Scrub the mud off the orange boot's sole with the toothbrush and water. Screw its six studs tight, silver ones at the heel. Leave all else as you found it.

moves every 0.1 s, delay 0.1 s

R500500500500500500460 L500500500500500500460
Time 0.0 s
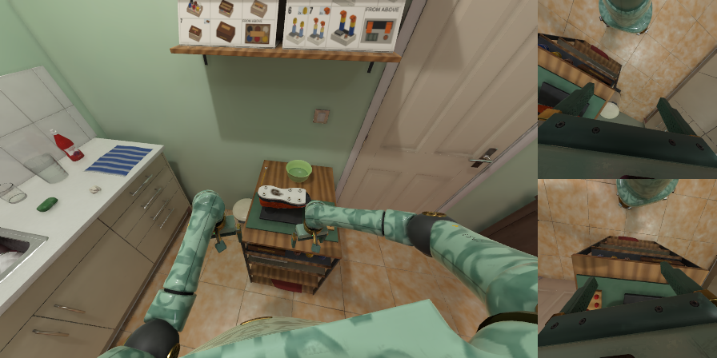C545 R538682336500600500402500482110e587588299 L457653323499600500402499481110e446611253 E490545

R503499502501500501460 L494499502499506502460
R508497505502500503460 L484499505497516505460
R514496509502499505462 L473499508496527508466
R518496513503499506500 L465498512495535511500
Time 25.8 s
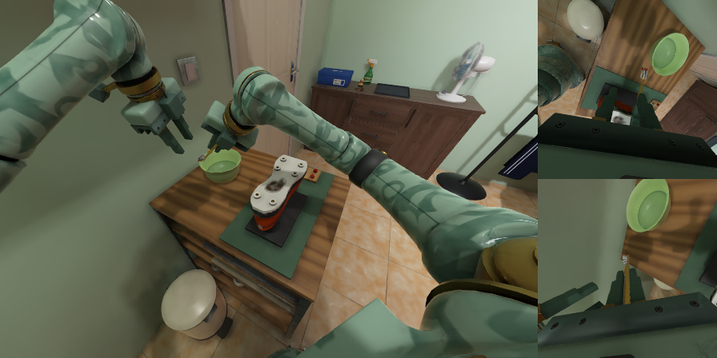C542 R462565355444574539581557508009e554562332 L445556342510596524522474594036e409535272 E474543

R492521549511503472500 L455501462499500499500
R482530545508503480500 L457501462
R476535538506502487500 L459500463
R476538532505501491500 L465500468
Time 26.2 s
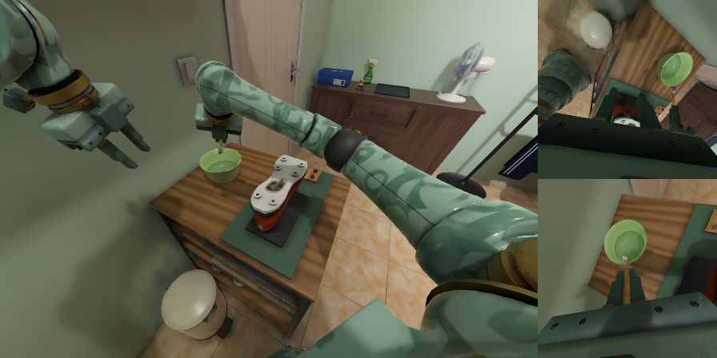C542 R458575378482583553598515510009e533554331 L425556324511596525521474594036e387537253 E474543

R479538527504500494500 L474500476
R485539522503500496500 L484500485
R491539516 L493500493
R496539512
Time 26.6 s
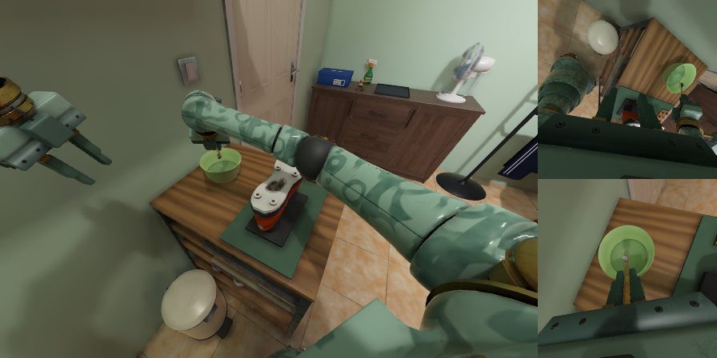C542 R450592389490582556599506509009e520556326 L415556316511596524521474594036e381537246 E474543

R498540509
R498538508
R498532506
R494522500
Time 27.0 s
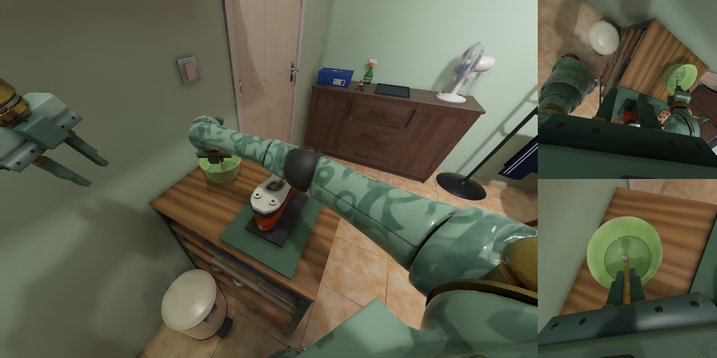C542 R449606392490582556599506509009e517559323 L415556316511597524521474594036e381537246 E474543

R487510490
R491502492
R504500503
R516500514500500500500
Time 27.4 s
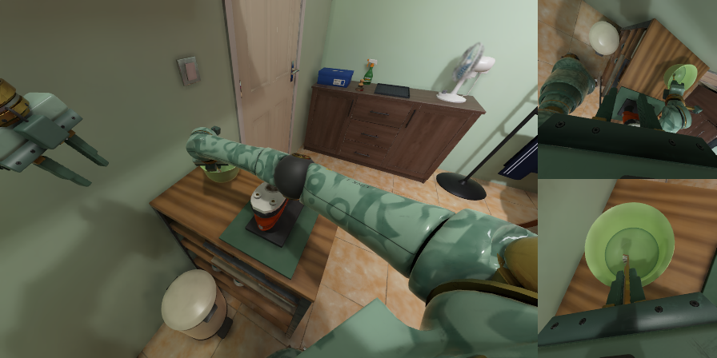C542 R446612391490582557599506510009e513561321 L415556316511597524521474594036e381537246 E474543

R520500517
hold
R495499495
R488499489
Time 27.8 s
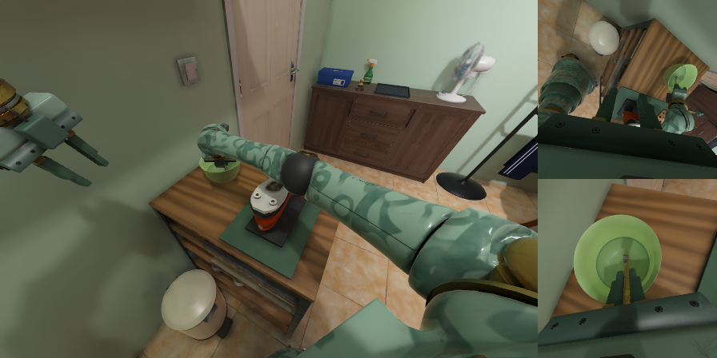C542 R452612396490582557599506509009e515561322 L415556316511597524521474594036e381537246 E474543

R492499492
hold
hold
hold
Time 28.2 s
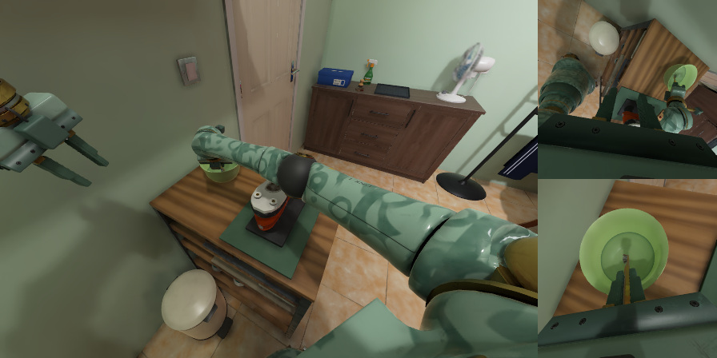C542 R449612394490582557599506509009e514561321 L415556316511597524521474594036e381537246 E474543

hold
hold
R501498499
hold
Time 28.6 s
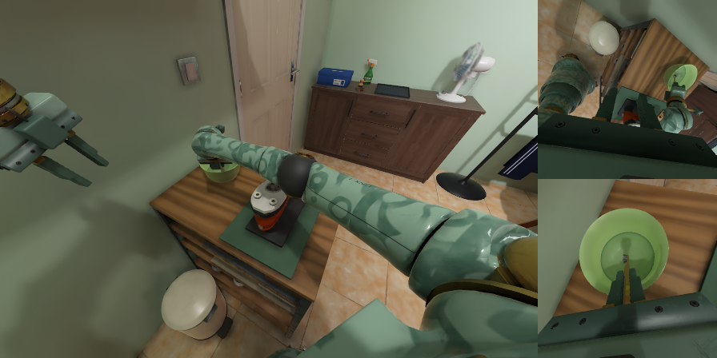C542 R449612394490582557599506509009e514561321 L415556316511597524521474594036e381537246 E474543

hold
hold
R501483497
R501465494
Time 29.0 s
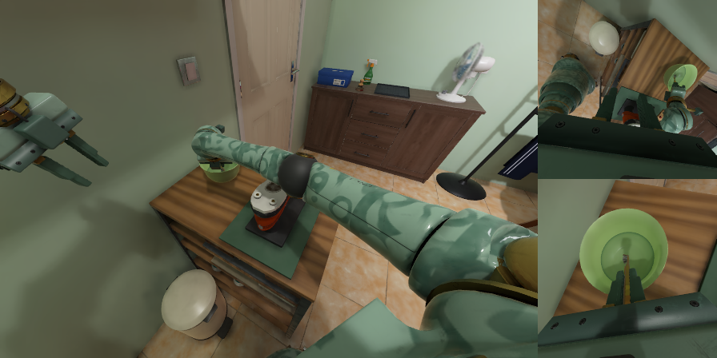C542 R449612393490582557599506509009e515561322 L415556316511597524521474594036e381537246 E474543

R502454492
R502451491e509482509
R502448491e506478509
R504449490500500498500
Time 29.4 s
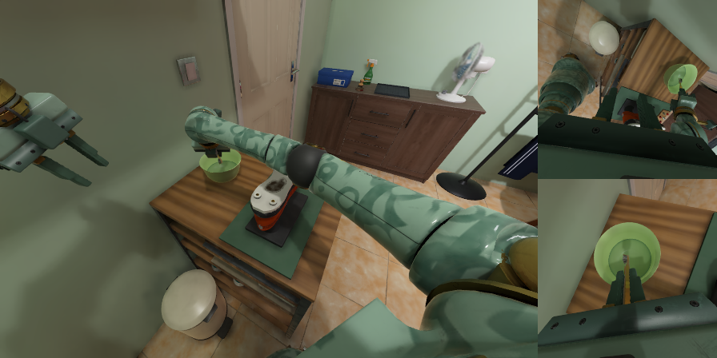C542 R449592390489581557599506510009e520554326 L415556316511597524521474594036e381537246 E474543

R511453483501498494500
R520455474502497490500
R532463465503496483500
R540470459504494478500e521488509
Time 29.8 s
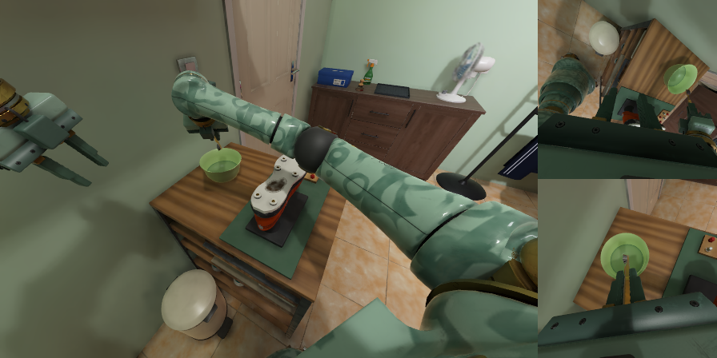C542 R456573382496581559599496513009e525549330 L415556316511597524521474594036e381537246 E474543

R542472455504493475500e527465511
R541475452504493474500e527433507
R539485448504493472500e517416496
R538494445504493469500e502414482 Le500499500
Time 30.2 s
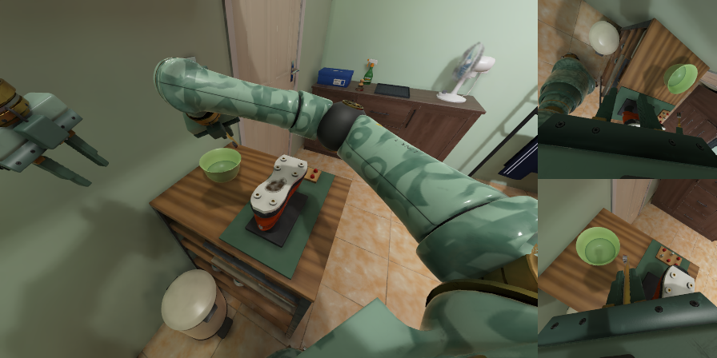C542 R472562362516573567589460522009e536526332 L415556316511597524521475594036e381537246 E474543

R533505444504493468500e481426470
R526512443505493467500e462439460
R522516442506493467500e448458455
R519518443506492467500
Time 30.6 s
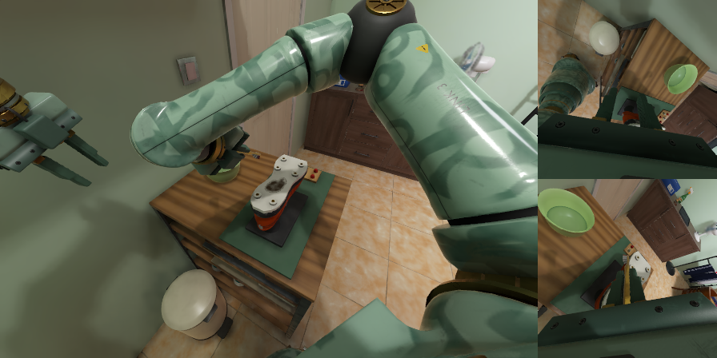C542 R485564338537553576557422526009e522500316 L415556316511597524521475594036e381537246 E474543

R517520446506492469500
R515520451505493472500
R510521466504496481500
R505523481502498490500
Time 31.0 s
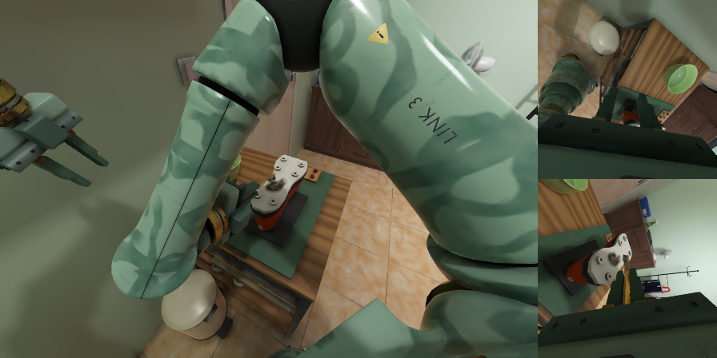C542 R492573317545528585517404523009e500501298 L415556316511597524521475594036e381537246 E474543

R502516493500499496500
hold
hold
hold
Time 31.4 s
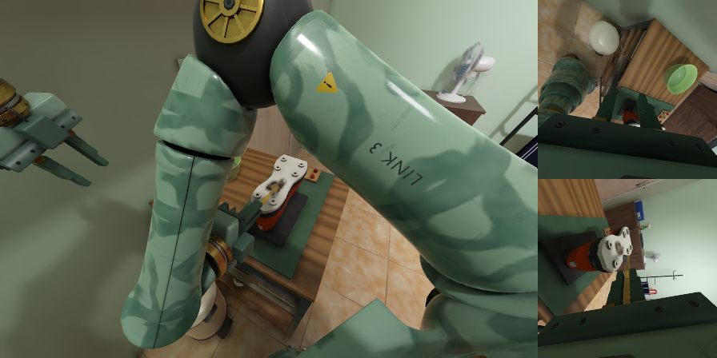C542 R492578314545525586512403522009e496504296 L415556316511597524521474594036e381537246 E474543

R500500499
hold
hold
hold
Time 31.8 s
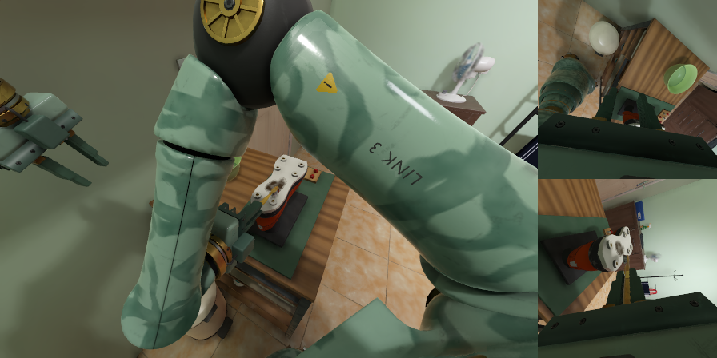C542 R492578314545525586512403522009e496504296 L415556316511597524521474594036e381537246 E474543

R501506501
R501513502500501500500
R500514502e495515505
R501511502e498513507
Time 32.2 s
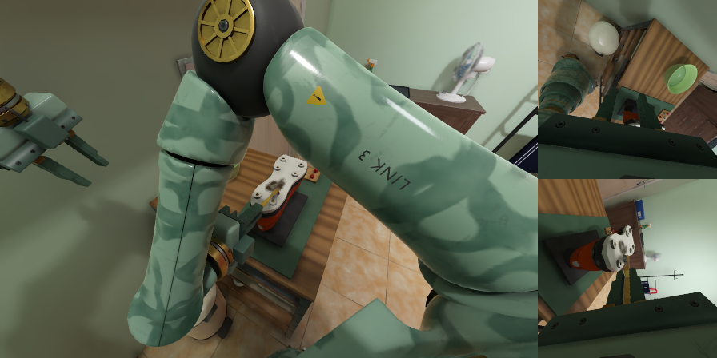C542 R492582315546524585511403521009e494508297 L415556316511597524521474594036e381537246 E474543

R506507511
R513506523
R517504531
R517504532
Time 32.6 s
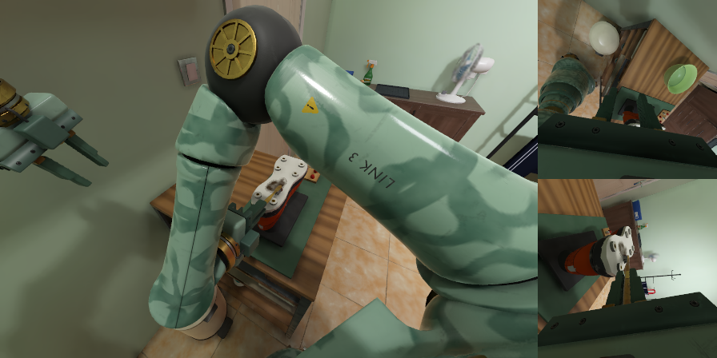C542 R496583323546521586510402518010e497510303 L415556316511596524521474594036e381537247 E474543

R517504531
R514504527
R503504506
R490504482
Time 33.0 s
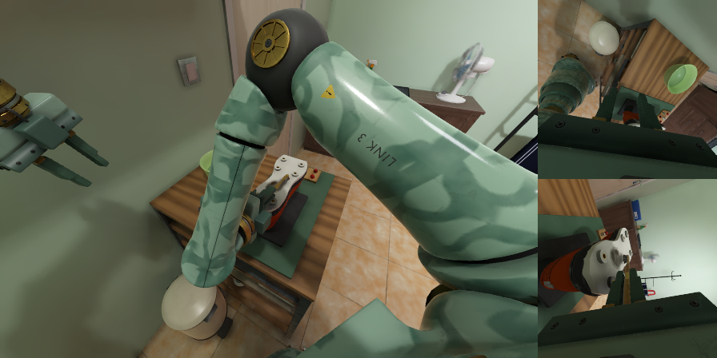C542 R500583331547521586510402518009e503510309 L415556316511597524521474594036e380537246 E474543

R482503468e483500482
R479503462e483502481
R479503463e485500481
R482503469e490507491
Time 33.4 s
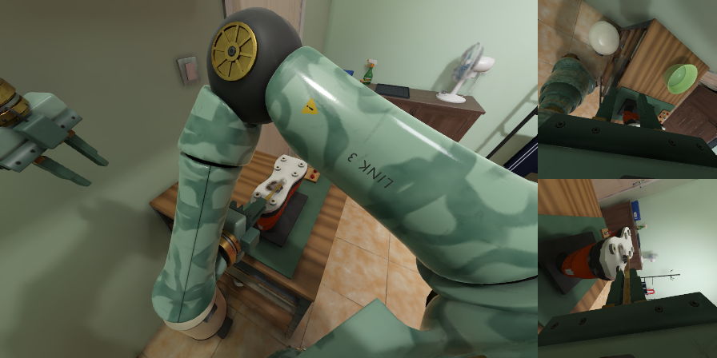C542 R493583318547520586510402518010e493510297 L415556316511597524521474594036e381537246 E474543

R495503492e506509514
R507502512e519505528
R515502526e529502537
R520504537e530501534
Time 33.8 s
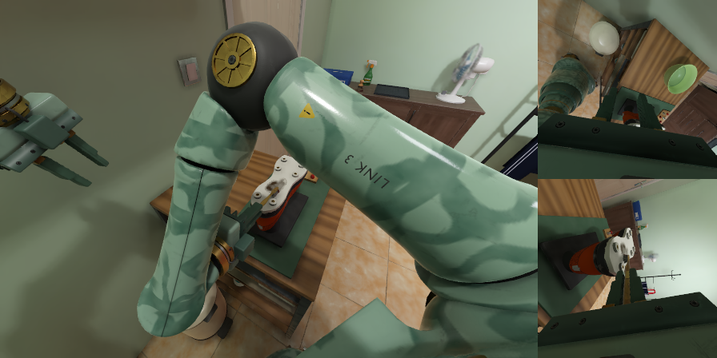C542 R493583320546522586511402519010e496512302 L415556316511596524521474594036e381537247 E474543

R524505544e532499532
R527506550e534502533
R515507528e514504515
R497505495e492501493
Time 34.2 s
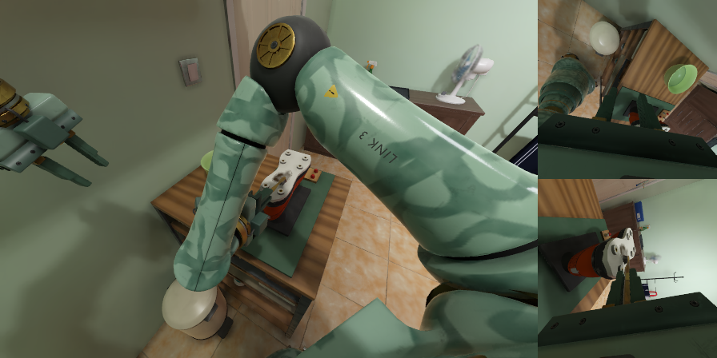C542 R498583330545521587510402519009e504511310 L415556315511597524521474594036e380537246 E474543

R485503472e483501483
R480502462e481500479
R478503458e480500476
R477502457e485503482
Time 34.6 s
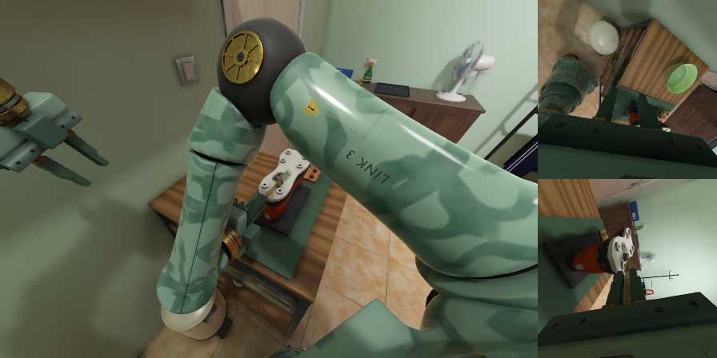C543 R493584320547519586509402517010e494511299 L415556315510597523521475594036e380537245 E474543

R489502478e501504504
R504502507e518503525
R514503527e526501532
R519504536e529499532
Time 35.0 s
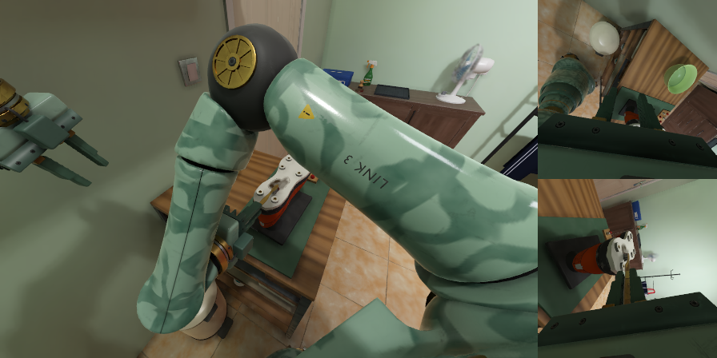C542 R493583322546521586510402518010e497512305 L415556316511596524521474594036e381537247 E474543

R521505538e533501534
R519504532
R506505508 L501500501
R491505484
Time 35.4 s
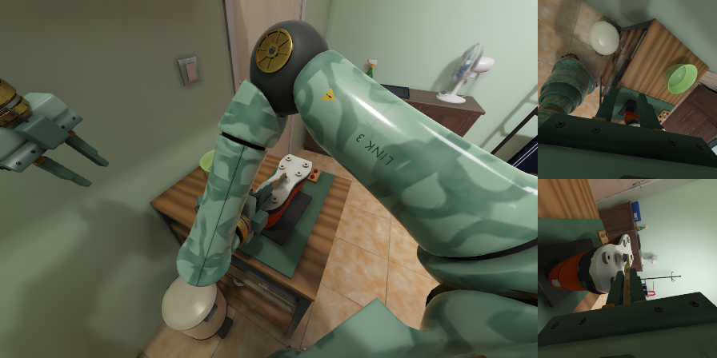C542 R499583332546521586510402518009e504512312 L415556316511596524521474594036e381537247 E474543

R482504467
R478502460
R478503461
R482503468e489506489
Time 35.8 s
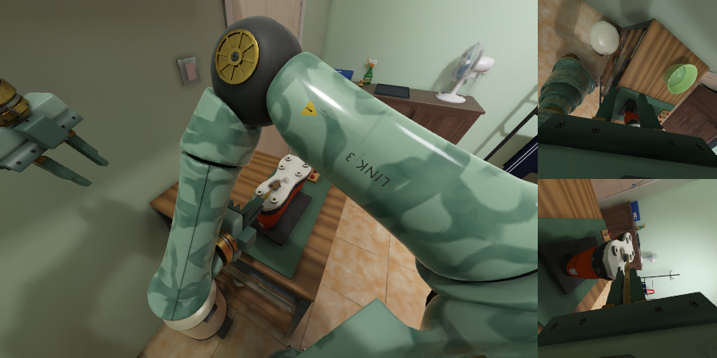C542 R491583318547520586510402518010e494511299 L415556316511597524521474594036e381537246 E474543

R495503490e505508512
R508503513e519504528
R516504528e524499530
R518505533e525498528
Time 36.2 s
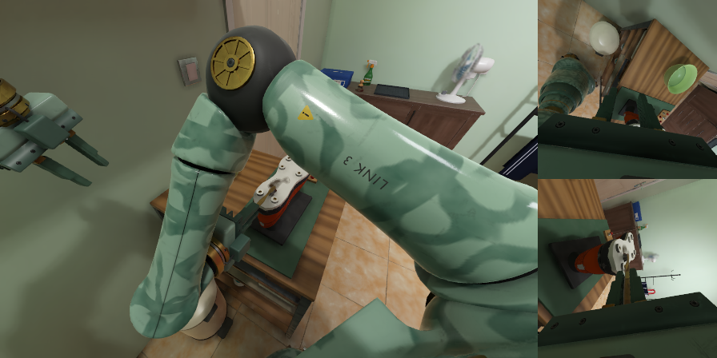C542 R491583319546521586510402518010e495513302 L415556316511596524521474594036e381537247 E474543

R518504533e530500532
R517504531e531503532
R512504521e525503525
R506504509
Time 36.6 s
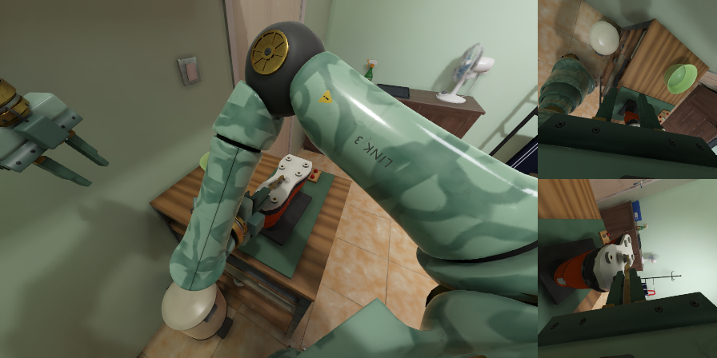C542 R497583331546521586510402519010e503512310 L415556316511596524521474594036e381537246 E474543

hold
hold
R495503490
R487503477
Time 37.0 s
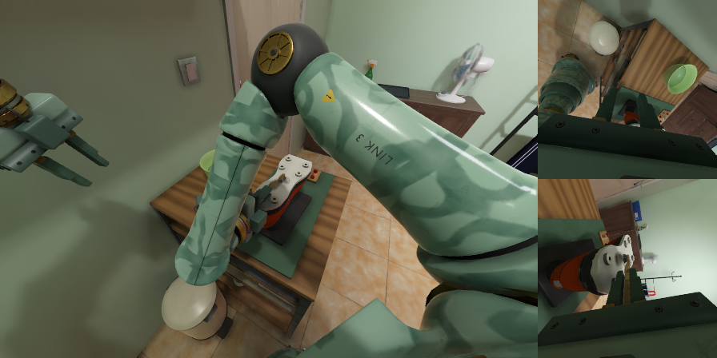C542 R497584331546521586510402518009e503512310 L415556316511597524521474594036e381537246 E474543

R481502468
R480502465
R481502466
R485503472e490505490
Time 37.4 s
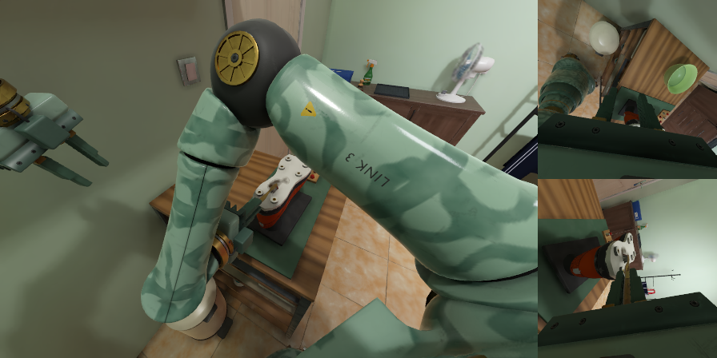C542 R490583318547521586510402519010e494511299 L415556316511597524521474594036e381537246 E474543

R497503495e505509512
R510503519e518502525
R518503533e526498531
R521504537
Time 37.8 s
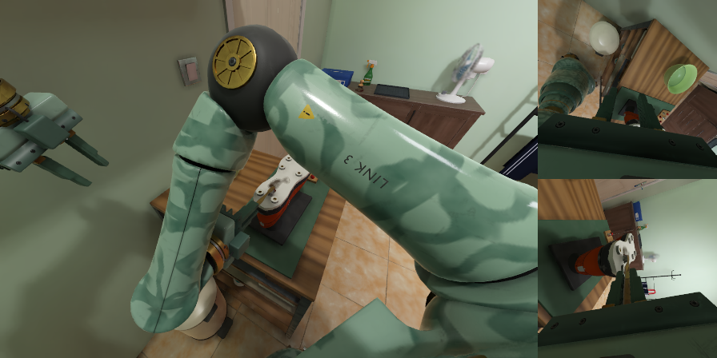C542 R491583320546522586510402519010e496513302 L415556316511596524521474594036e381537247 E474543

R521504539
R522504541e530500528
R510505519
R491503484
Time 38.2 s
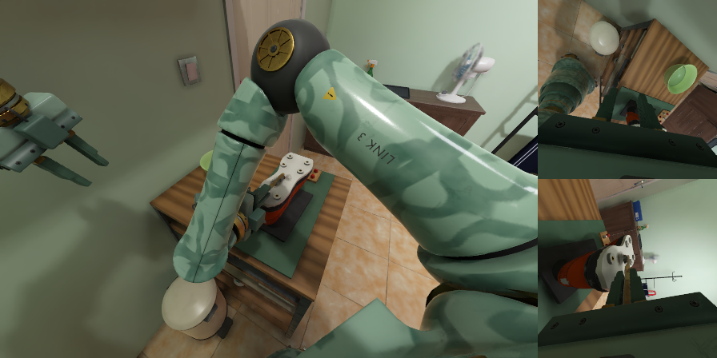C542 R497583333547522586510402519009e504512311 L415556315511597524521474594036e380537246 E474543

R481502465
R478502460
R479503463e482502479
R482503469e489509491
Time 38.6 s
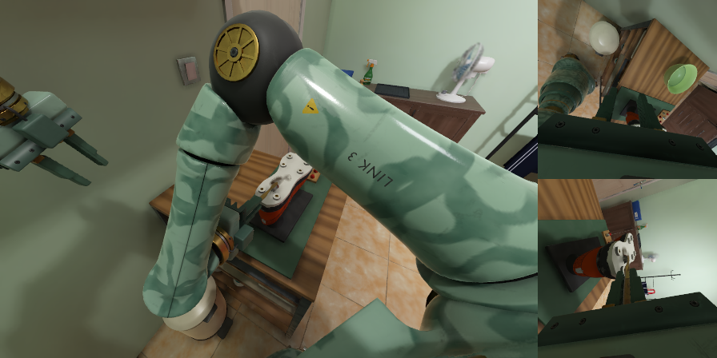C542 R489583319547521586510402518010e494511299 L415556316511597524521474594036e381537246 E474543

R494503491e503507509
R508502518e518502525
R517502533e528500535
R521504537e529501533
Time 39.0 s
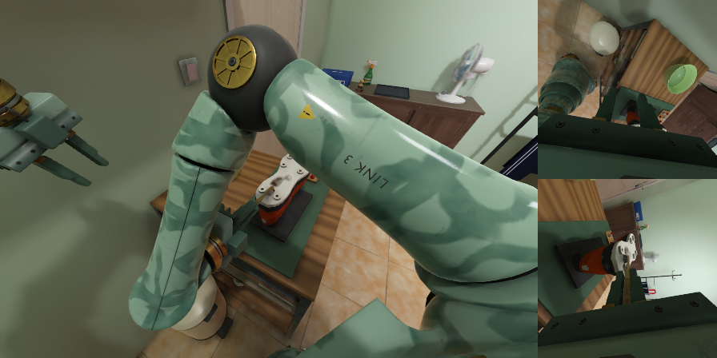C542 R491583322547522586511402519010e497512304 L415556316511596524521474594036e381537247 E474543

R521504538e532501533
R519504533
R504504509
R490504483
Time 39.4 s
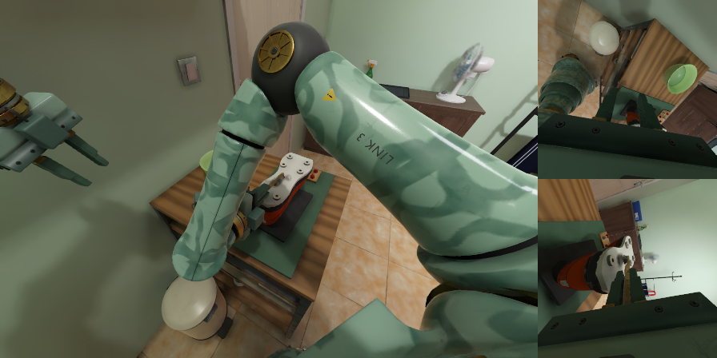C542 R496583333547521586510402519009e504512311 L415556316511597524521474594036e380537246 E474543

R481503467
R477502461
R478502461
R481502467e488506488
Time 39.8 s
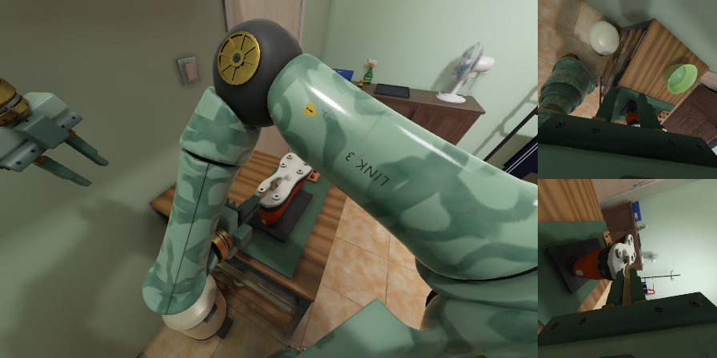C542 R488583319547521586510402518010e494511299 L415556316511597524521474594036e381537246 E474543

R494503492e504509511
R509503517e516503523
R517503531e524498529
R519504536
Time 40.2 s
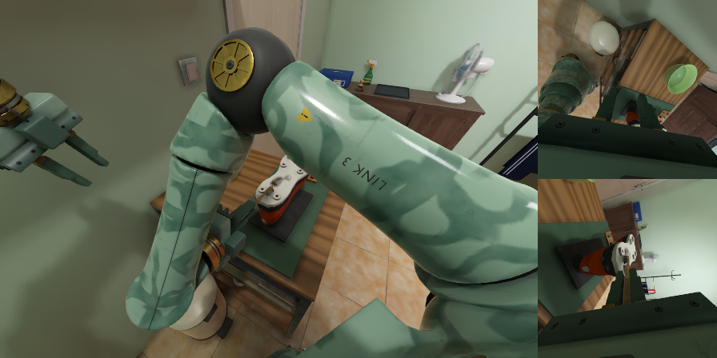C542 R489583321546522586510402519010e495513302 L415556316511596524521474594036e381537247 E474543

R519503536
R517503532
R506503511e508498506
R493504487e490497489
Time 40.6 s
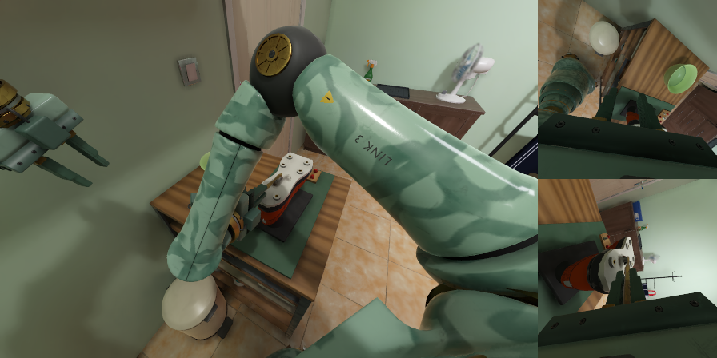C542 R495583333547522586511402519010e504513312 L415556316511596524521474594036e381537246 E474543

R484503473
R481502467
R481503467
R482502470
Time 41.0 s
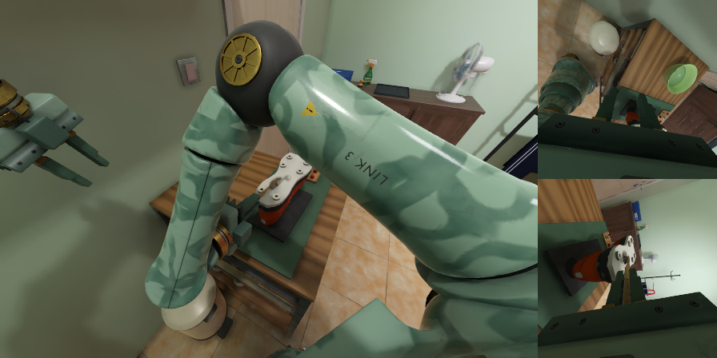C542 R489584323547521586510402518010e497512303 L415556316511597524521474594036e381537246 E474543

R489502480
R495502490
hold
hold
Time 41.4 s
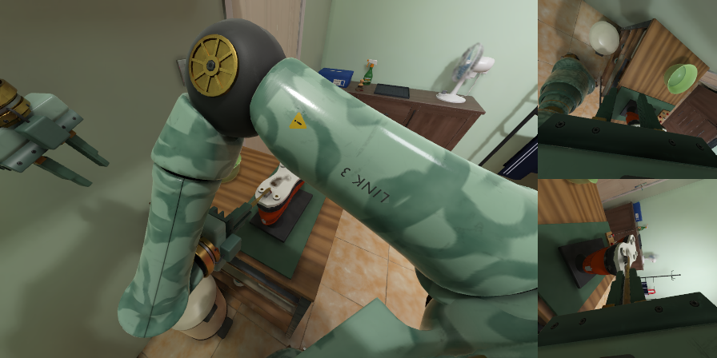C542 R486584317546521586510402519009e492512296 L415556316511597524521474594036e381537246 E474543

R498486499496501504500
R497471505496502508500e524474514
R497465522496504516500
R496467538496507523500
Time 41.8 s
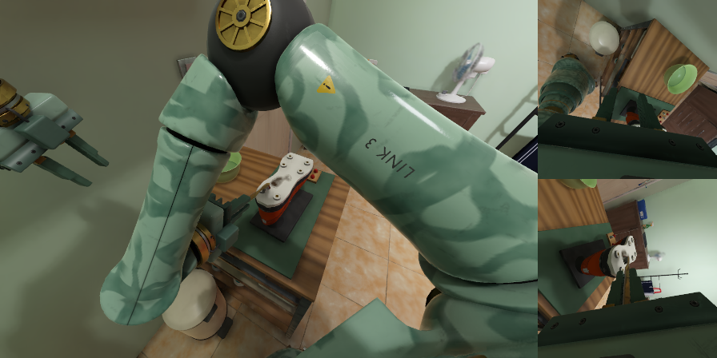C542 R485574321545532583523406524009e502503303 L415556316511597524521474594036e381537246 E474543

R493472548495508527500e554485536
R491478552495508529500e554501538
R488480554495508531500e554514539
R487484555495509531500
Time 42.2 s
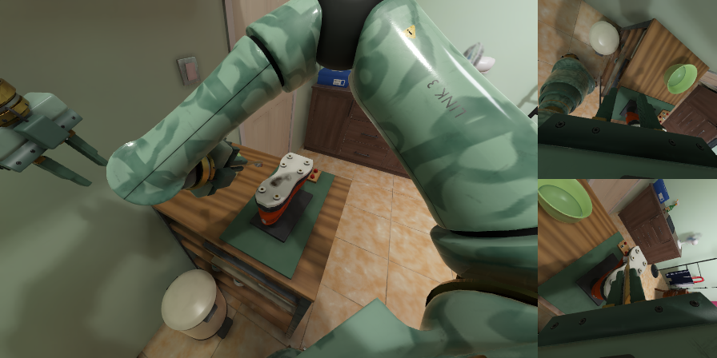C542 R481564343536558573563427526009e525503320 L415556316511597524521474594036e381537246 E474543

R482491555495509530500
R475499554496508530500
R468509552496508529500e506548519 Le500499500
R463517547496507526500
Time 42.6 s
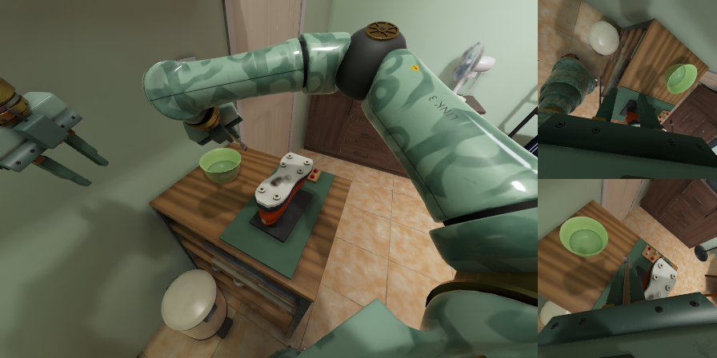C542 R472562363519574565589459521009e534513328 L415556316511597524521474594036e381537246 E474543

R460523544496506525500
R459525541497505524500
R465529535498505520500
R472533528499504516500
